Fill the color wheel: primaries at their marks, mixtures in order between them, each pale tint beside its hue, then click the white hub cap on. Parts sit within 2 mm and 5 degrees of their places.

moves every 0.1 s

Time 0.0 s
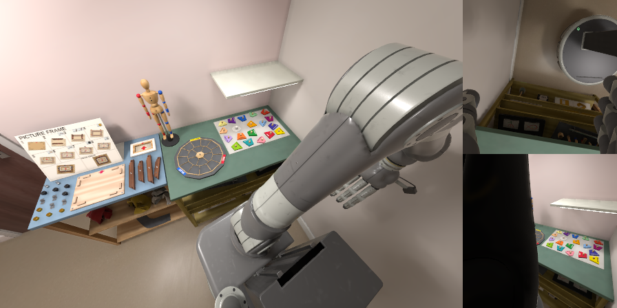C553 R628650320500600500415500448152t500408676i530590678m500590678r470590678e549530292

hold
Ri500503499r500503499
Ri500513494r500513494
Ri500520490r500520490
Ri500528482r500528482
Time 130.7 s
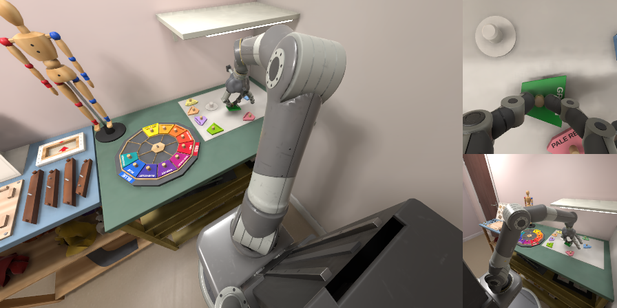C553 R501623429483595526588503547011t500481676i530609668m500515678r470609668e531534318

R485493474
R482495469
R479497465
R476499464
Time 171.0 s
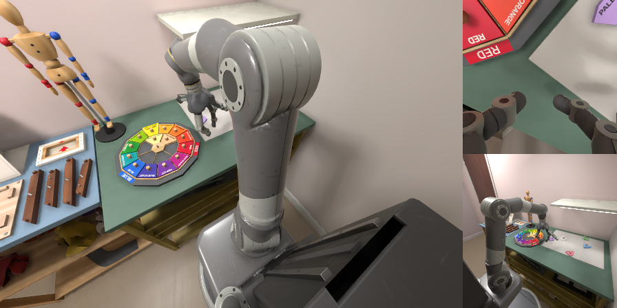C553 R477619378521598494535498594035t500470676i530625657m500528678r470624658e512527300

R543500514502466503500
R541501517501466504500
R539500518501466504500
R537500521500466504500
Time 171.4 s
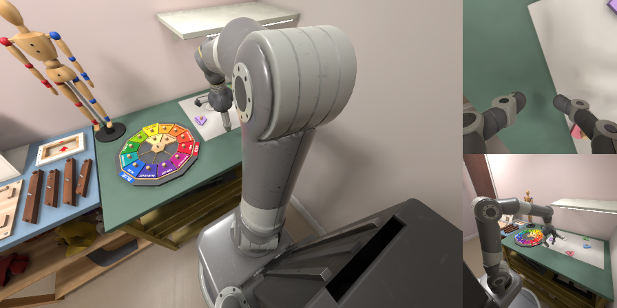C553 R497620386513599506477497597035t500470676i530625657m500528678r470624658e516525291

R536501523499466504500
R533501526499466504500
R531501527499467503500
R529500529499467503500
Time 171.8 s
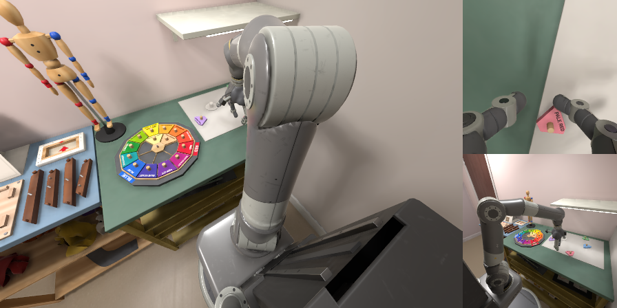C553 R512620398503600508431496573035t500470676i530625657m500528678r470624658e518526296

R528501532498467503500
R526502532497468503500
R522502531497470502500
R516503527498476501500e515512532
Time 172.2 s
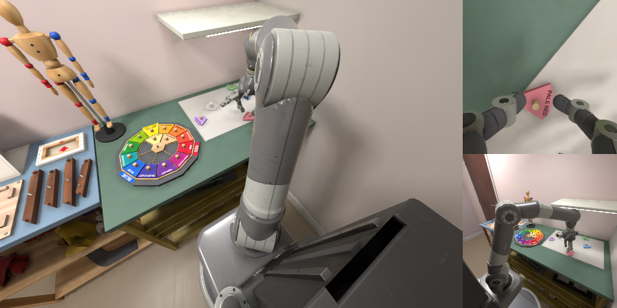C553 R522621412496600504406495533035t500470676i530625657m500528678r470624658e524530311

R512504522499481501500
R509506516499486500500
R505507511499491500500
R501508506500495500500
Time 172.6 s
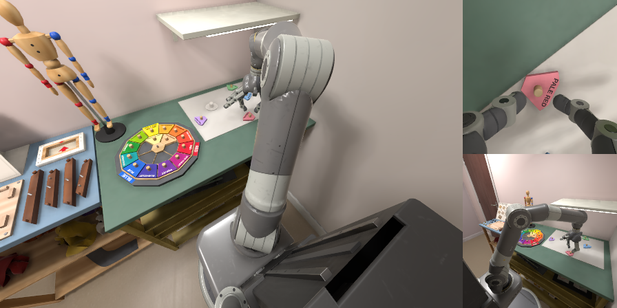C553 R525624418495600500401495515035t500470676i530625657m500528678r470624658e528535320

R501509502
hold
R500502500500500500500
R500500500
hold
R500501500t500504500m500496500
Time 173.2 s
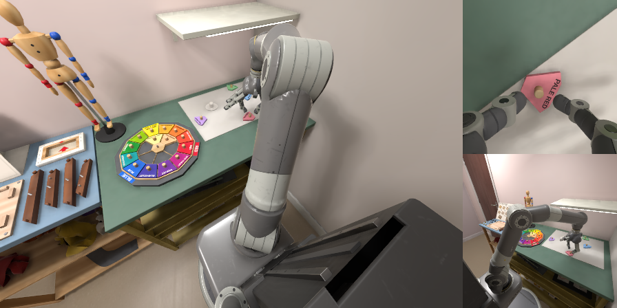C553 R526626419495600501401495514035t500470676i530625657m500528678r470624658e528535322

R500505500t500505500m500494500
R500509500t500505500
R500510500t500505500m500494500
R500509500t500505500m500494500
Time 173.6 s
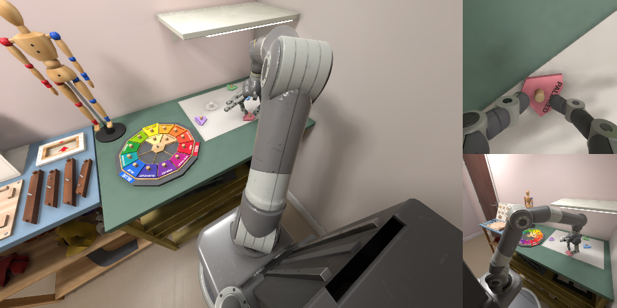C553 R526629419495600501401495514024t500475676i530625657m500522678r470624658e529536322

R499507500t500505500m500494500
R500505500t500505500m500494500
R500503500t500505500m500494500
Rt500505500m500494500
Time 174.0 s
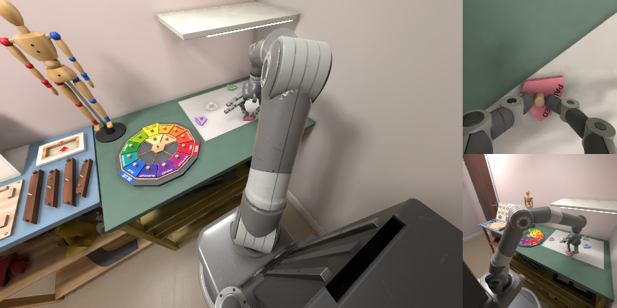C553 R526631419495600501401495514013t500480676i530625657m500516679r470624658e529536323

R500502500t500501499m500497498
R500503500t500503499i500496503m500494497r500498502
R500503500500501500500i500494505r500496504
R500503500t500502499i500493506r500495505
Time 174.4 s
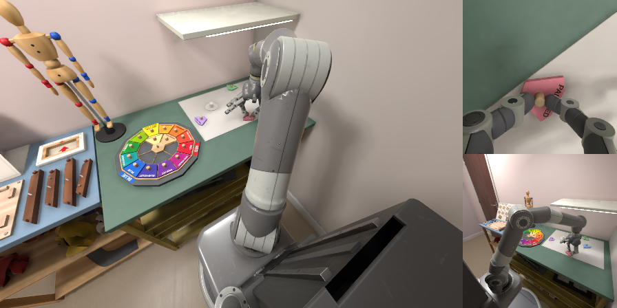C553 R526632419495600501401495515011t500481676i530621660m500515679r470622659e529536323

R500503500500500500500i500492506r500495504
Ri500493505
R500502500
R500497500i500495503r500500499
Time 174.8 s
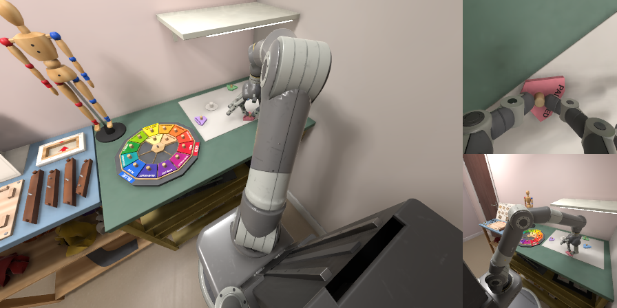C553 R526632419495600501401495515011t500481675i530613666m500515678r470614666e529536323

R499490499
R496484498500503500500
R493482495500506500500
R486485492500511500500
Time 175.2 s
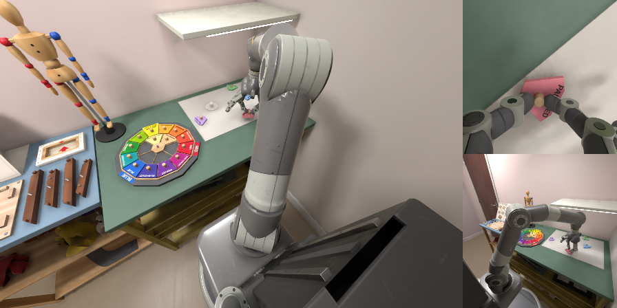C553 R523625417495600501402495521011t500481675i530610668m500515678r470610669e527535320

R480487488500516500500
R473492483500522500500
R467495480500526500500
R463497477500529501500
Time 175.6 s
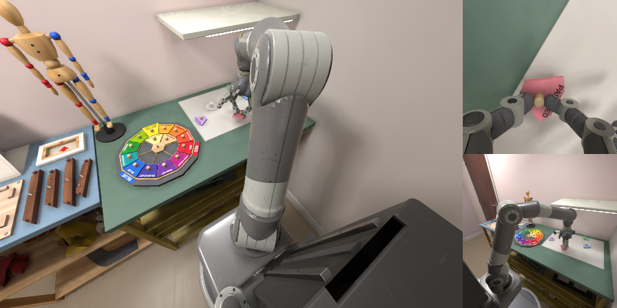C553 R510622410496600503416495554011t500481675i530610668m500515678r470610669e522531313

R460498475500532501500
R459498475500533500500
R458498475499533500500
R459498475499533501500
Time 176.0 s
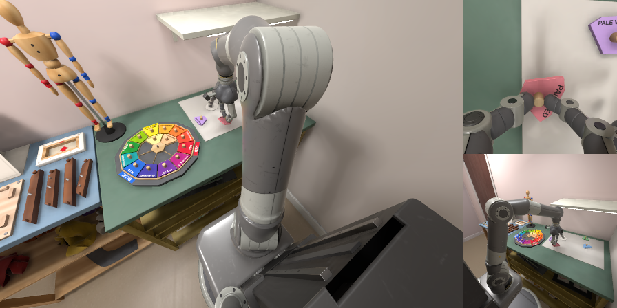C553 R492621398498600504453495588011t500481675i530610668m500515678r470610669e517527303

R460498475500533501500
R459498475500533500500
R458499475499533500500
R458499475500533501500
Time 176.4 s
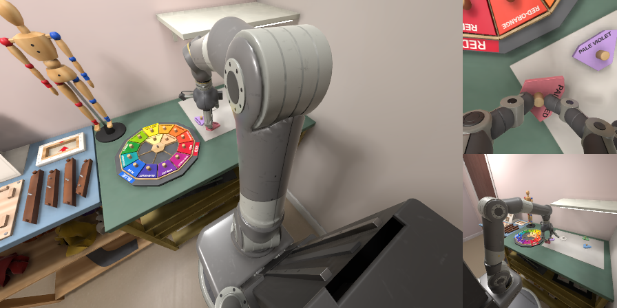C553 R476620388500600505496495600011t500481675i530610668m500515678r470610669e513526297

R459498475500533501500
R459498475500533501500
R459499476500533501500
R459499475499533500500
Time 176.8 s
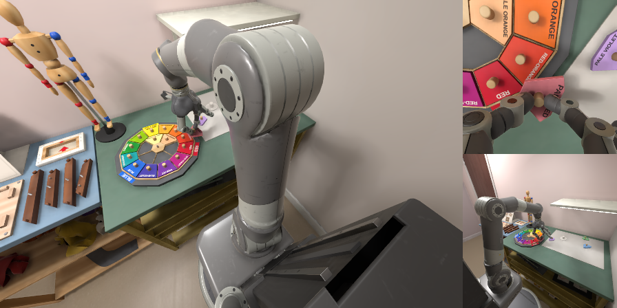C553 R456620376503600504551495586011t500481675i530610668m500515678r470610669e510526295

R459498475499533500500
R461499477500531501500
R465499479500529501500
R471501483500524501500
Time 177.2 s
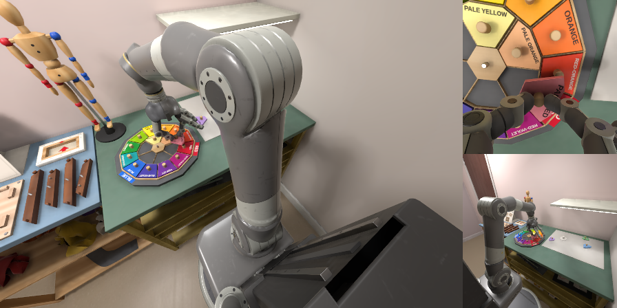C553 R441619367504600503582495557011t500481675i530610668m500515678r470610669e506527297

R477504486500519500500
R484508490500513500500
R489510494500509501500
R495512497499505501500
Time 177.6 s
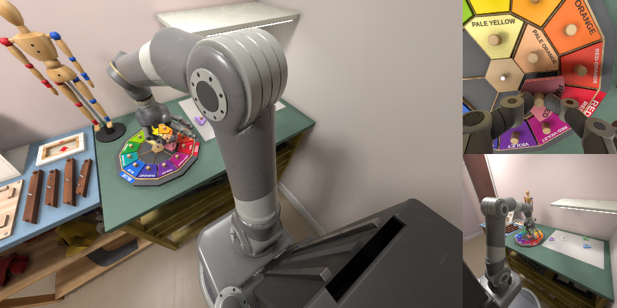C553 R433622362505600502593495538011t500481675i530610668m500515678r470610669e503528299

R498512498
R499508500500500500500
hold
hold
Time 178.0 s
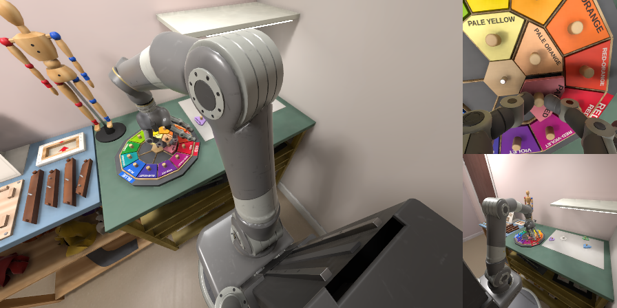C553 R432626361505600501593495536011t500481675i530610668m500515678r470610669e502528300

R501502501501500501500
R501505501
R500504501
R499502500
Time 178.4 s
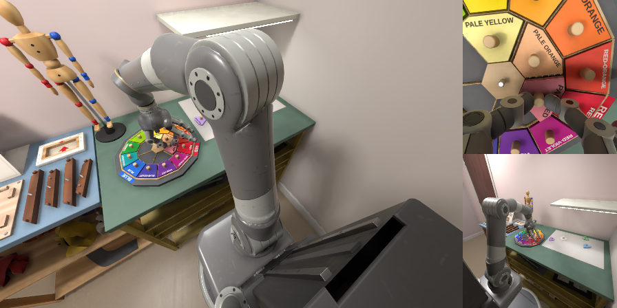C553 R432627362504600502593496536011t500481675i530610668m500515678r470610669e502528300

R499502500
R500503500
R500504500
R501504500
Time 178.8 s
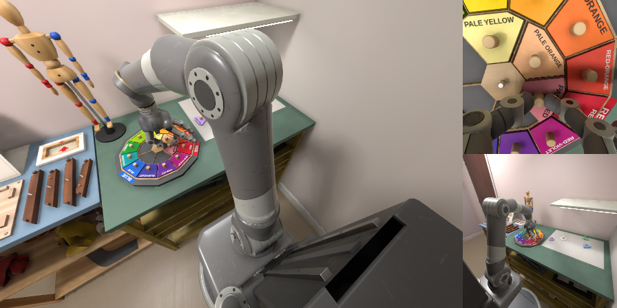C553 R432629362504600502593496536011t500481675i530610668m500515678r470610669e502528300

R500503500500501499500
hold
hold
hold
R500501500t500501500m500497499r500503498
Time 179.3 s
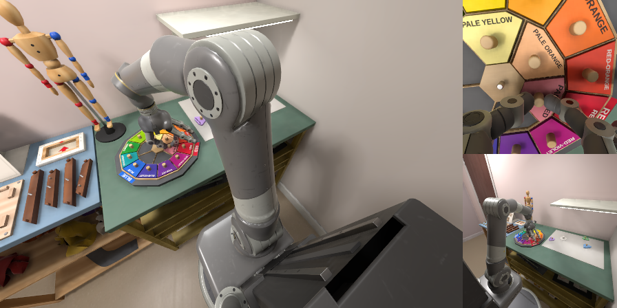C553 R432629362505600502593495535011t500481675i530610668m500515678r470610669e501528301

Rt500501500m500500501r500501500
Rt500498500m500502500
R501500500t500497500m500503500
R501498500t500495500m500504499r500498501
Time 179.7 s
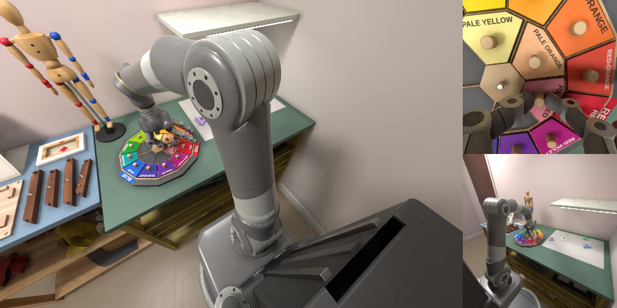C553 R432629362505600502593495535014t500480675i530610668m500517679r470611668e501528301

R500496500t500491500i500504497m500509499r500503498
R500492500t500491500i500509494m500510499r500509493
R500489501t500494500i500510493m500508500r500512491
R503485505501499501500i500509493r500510492
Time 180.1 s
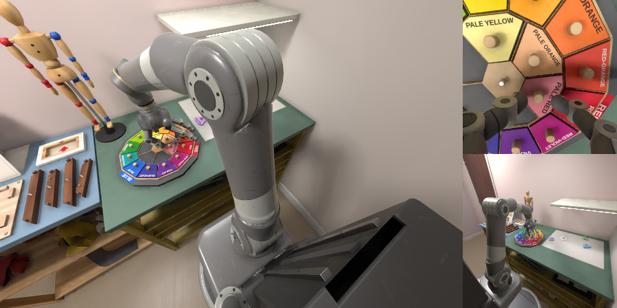C553 R432627362505600502593495535030t500472676i530615664m500525678r470615665e502528300

R506483510503498501500i500507495r500507494
R511485518505496502500i500505496
R516490526506494503500r500502498
R522495536507493504500i500501499
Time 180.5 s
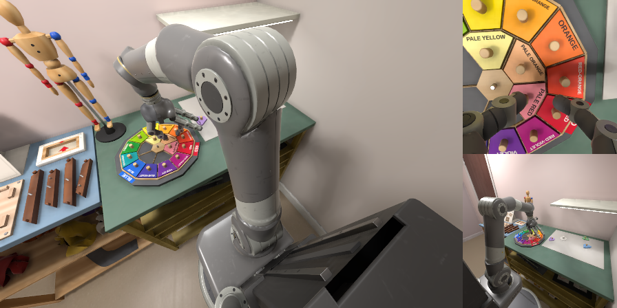C553 R437620370501600509591495541034t500470676i530624658m500527678r470622659e505527297

R526498543509491505500r500503497
R529501548510490506500
R531502551511490507500
R530502549511490508500r500504496
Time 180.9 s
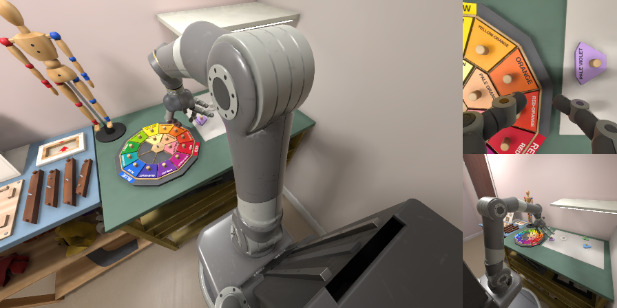C553 R447620388492598520586497552034t500470676i530624657m500527678r470622659e509526297

R528502545510491507500
R523504538508493506500
R518505530507495505500
R512507520505496504500e507502508
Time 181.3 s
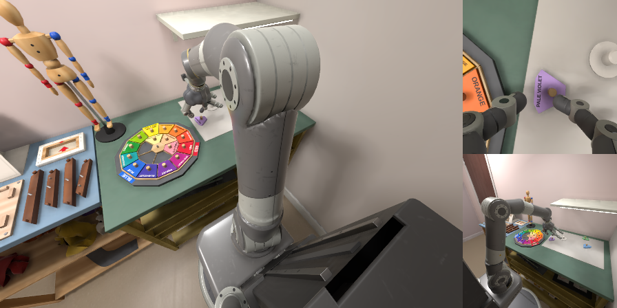C553 R459621408478592532578497563034t500470676i530624657m500527678r470622659e512527300

R508508513503497503500
R505509508
R501509502
R500506500501500500500
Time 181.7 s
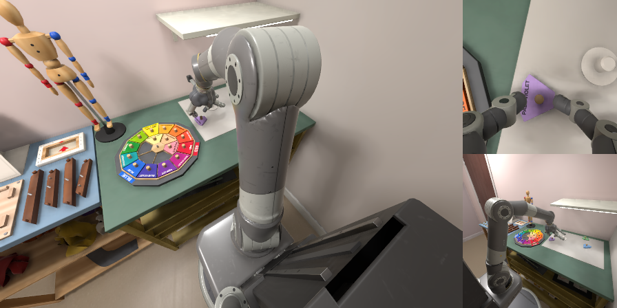C553 R461625412475591533576498565034t500470676i530624657m500527678r470622659e513528303

hold
hold
hold
R500505500t500503500m500496500r500503498
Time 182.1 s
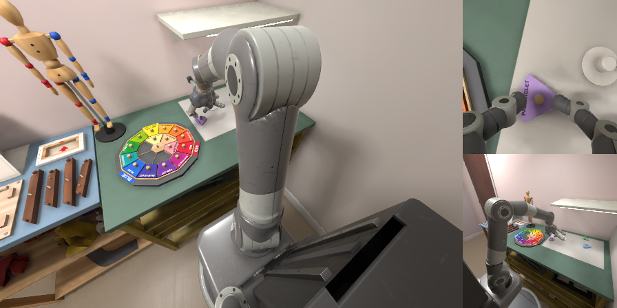C553 R461626412475591534576497565034t500470676i530624657m500527678r470622659e513528303

R500509500499501500500t500504500m500495500
R500511500
R500509500t500504500m500495500
R500506500t500504500m500495500
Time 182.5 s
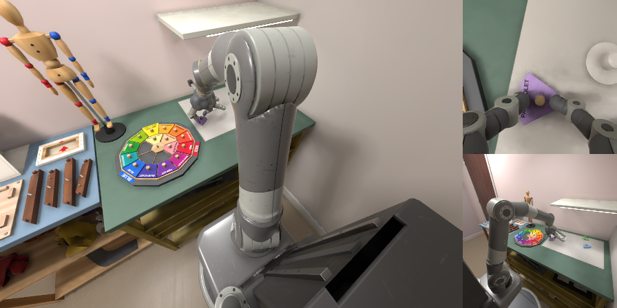C553 R461630412475591533577498564025t500474675i530624657m500523678r470624657e513528305

R500504500t500504500m500495500
R500503500t500504500m500495500
Rt500504500m500495500
R500502500t500504500m500495500
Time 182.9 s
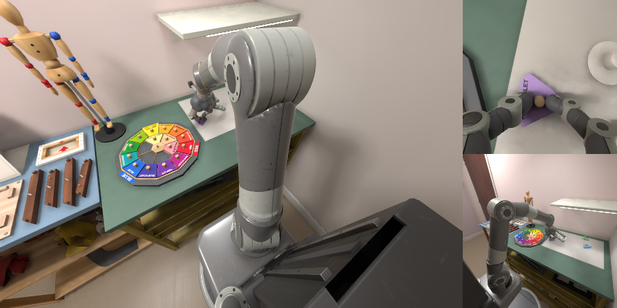C553 R461631412475591533577498564015t500479675i530624657m500517678r470625657e513528305

R500503500t500504500m500495500
Rt500499500m500499499
Rt500502499i500497503m500495497r500497503
Ri500493506r500493506
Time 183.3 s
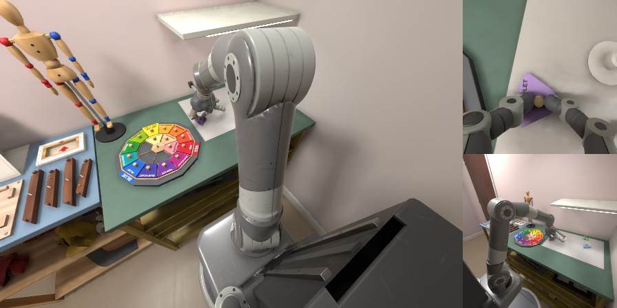C553 R461631412475591533577498564012t500480675i530624658m500515678r470624658e513528306

Rm500494498r500493506
Ri500494505r500493506
R501500500i500494504r500493505
R501498500i500495504r500495504
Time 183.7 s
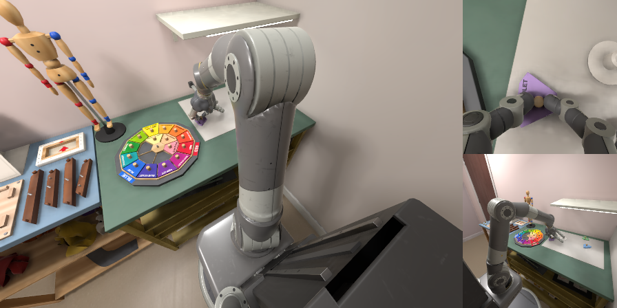C553 R461631412475591533577498564011t500480675i530615665m500515678r470614665e513528306

Ri500496503m500496499r500498501
Ri500496503r500498501
R500502500i500498501r500499501
R500503500r500497502
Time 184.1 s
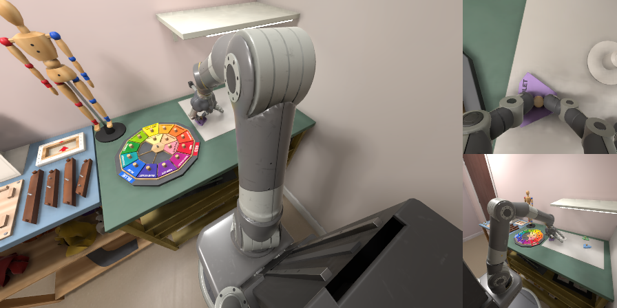C553 R461631412475591533577498564011t500480675i530611668m500515678r470613667e513528306

hold
R500502500t500502500i500499500r500500499
Rr500500499
hold
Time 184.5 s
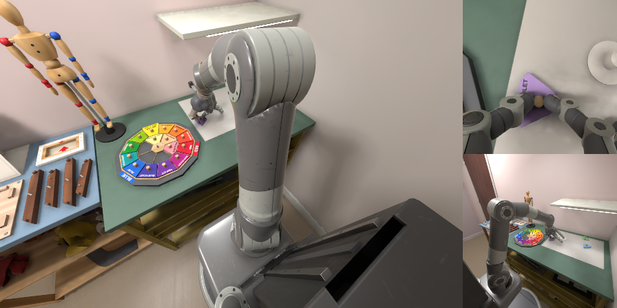C553 R461631412475591533577498564011t500480675i530610668m500515678r470611667e513528306

R500501500
R500496500
R499489499500499500500i500500501m500495498r500499501
R498483496500497500500
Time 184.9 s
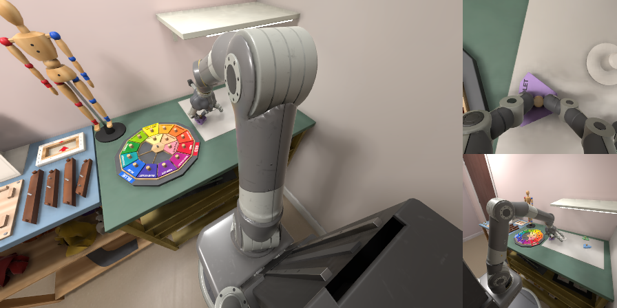C553 R461628412474591533576498565011t500480676i530611668m500514678r470610667e513528305

R496482492501494500500
R491484485501490500500
R487488477500485500500t500503499i500501499m500496499r500501500
R483492470499480500500
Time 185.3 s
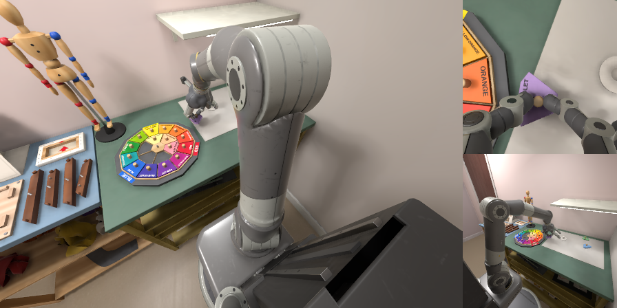C553 R456622404469591528562497578011t500480676i530610668m500514678r470611668e514526299

R481495465499476500500
R478496460500472500500i500499500
R475497457500470500500
R474498456499470500500
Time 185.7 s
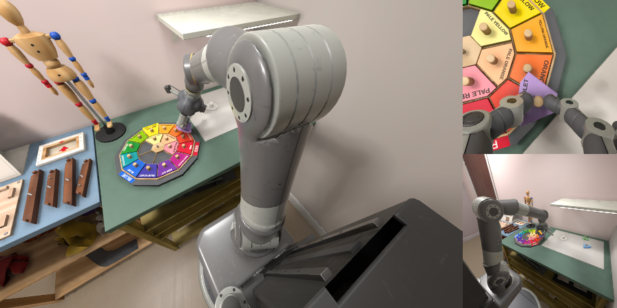C553 R446620385460591513524497597011t500480676i530610668m500514678r470611668e514525292

R474498457499470500500
R475498456499469500500
R475498456499469500500
R475499460499472500500
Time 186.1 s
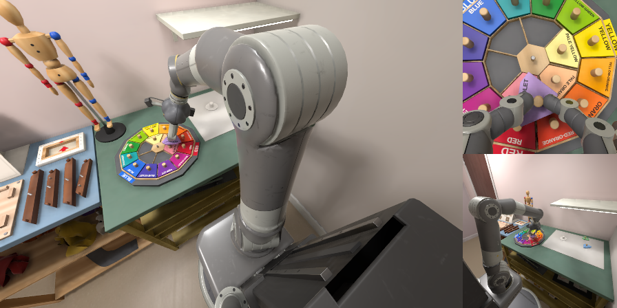C553 R435619365458591494478496598011t500480676i530610668m500514678r470611668e513525290

R477499463499474500500
R482502469499478500500
R486504476499484500500
R490507484499489500500
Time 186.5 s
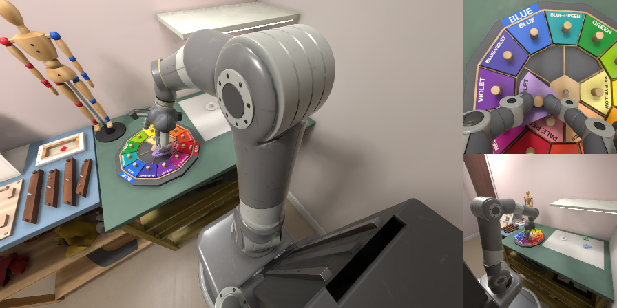C553 R427620352462591481450497587011t500480676i530610668m500514678r470611668e512525292

R493510489500492500500
R496512494500496500500
R499512498499499500500
R500507500
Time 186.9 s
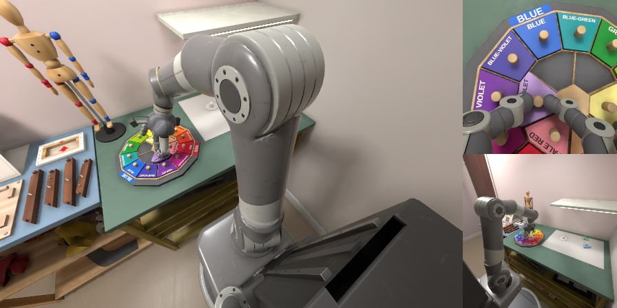C553 R426626350464591479445498584011t500480676i530610668m500514678r470611668e511526295

R500502500
hold
hold
R500502501499498500500
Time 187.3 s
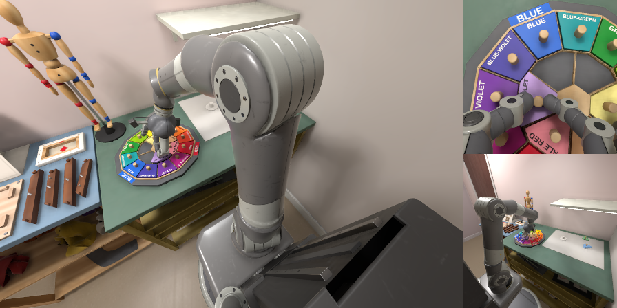C553 R426626350464591478445498584011t500480676i530610668m500514678r470611668e511526295

R500504501498497500500
R500504502499498499500
R500502502
R500502500
